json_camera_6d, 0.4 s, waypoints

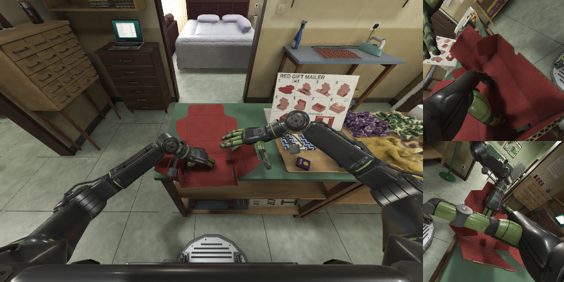R 134 48 580, -17 63 76, -98 -20 -5, 96, tips 122 2 32, 27 146 94, 12 147 108, -17 145 97, -39 123 85. L -51 126 664, 0 57 82, -100 5 -3, 81, tips 14 1 124, 22 -97 125, 6 -94 125, -10 -41 65, -21 -39 58. Base. Head 0 49. Camera 1399, 0 -66 -75
{"right": {"position": [0.134, 0.048, 0.580], "rotation": [-0.121, 0.751, -0.649, -0.978, -0.203, -0.053], "gripper": 0.096, "thumb": [0.122, 0.002, 0.032], "index": [0.027, 0.146, 0.094], "middle": [0.012, 0.147, 0.108], "ring": [-0.017, 0.145, 0.097], "little": [-0.039, 0.123, 0.085]}, "left": {"position": [-0.051, 0.126, 0.664], "rotation": [0.061, 0.822, -0.566, -0.998, 0.052, -0.033], "gripper": 0.081, "thumb": [0.014, 0.001, 0.124], "index": [0.022, -0.097, 0.125], "middle": [0.006, -0.094, 0.125], "ring": [-0.010, -0.041, 0.065], "little": [-0.021, -0.039, 0.058]}, "base": [0.000, 0.000, 0.000], "head": [0.001, 0.852]}

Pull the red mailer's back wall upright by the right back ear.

{"right": {"position": [0.107, -0.036, 0.602], "rotation": [-0.049, 0.755, -0.653, -0.998, -0.062, 0.003], "gripper": 0.096, "thumb": [0.122, 0.000, 0.032], "index": [0.027, 0.146, 0.094], "middle": [0.005, 0.155, 0.100], "ring": [-0.017, 0.145, 0.097], "little": [-0.039, 0.123, 0.085]}, "left": {"position": [-0.054, 0.135, 0.670], "rotation": [0.054, 0.817, -0.574, -0.998, 0.040, -0.037], "gripper": 0.079, "thumb": [0.015, 0.000, 0.124], "index": [0.024, -0.093, 0.126], "middle": [0.006, -0.093, 0.125], "ring": [-0.010, -0.041, 0.065], "little": [-0.021, -0.039, 0.058]}, "base": [0.000, 0.000, 0.000], "head": [0.000, 0.852]}
